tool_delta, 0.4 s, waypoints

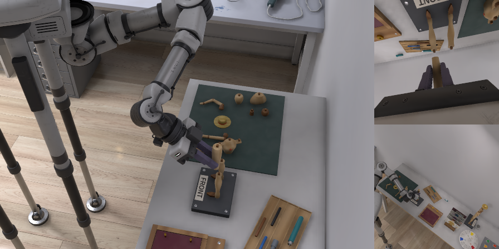R 62 914 704, 76 63 -18, 21 4 98, 20. Base. Camera 1098, -1 74 67, 100 1 0

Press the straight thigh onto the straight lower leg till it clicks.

R504499503500500500480 B500500500
